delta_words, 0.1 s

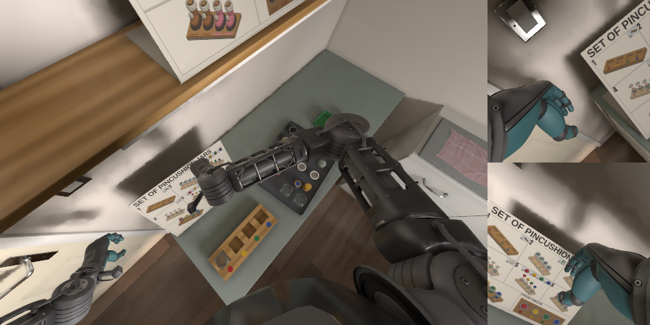R -143 582 165, -1 100 1, -61 -1 79, 41, tips 15 19 124, 23 75 126, 6 75 126, -10 41 66. L -449 662 -69, -2 100 0, 58 1 -82, 29, tips 15 -25 124, 24 -69 125, 6 -69 126, -10 -40 66. Base. Head -19 69. Camera 871, 0 93 36, 100 0 0

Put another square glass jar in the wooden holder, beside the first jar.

R right 50 down 18 near 6 tipaway 0t500500500i500501499m500500500r500500499 L right 0 tipaway 0 open 1t500500500i500500501m500500500r500500500 B500500500 E500500
